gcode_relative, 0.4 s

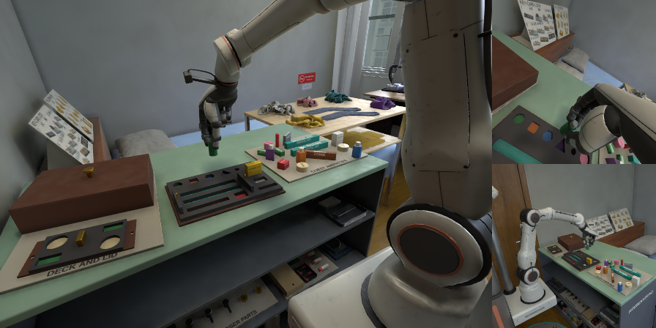R 662 145 131, -7 7 -100, 100 -1 -7, 19, tips 21 46 176, 33 88 178, 9 85 178, -15 61 80, -31 59 72. Base. Camera -72 372 419, 81 -38 -44, -44 -90 -5

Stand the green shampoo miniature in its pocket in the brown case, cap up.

G91 G1 X-10.0 Y89.1 Z-6.8 A0.9 B1.1 C-0.3 S4.1
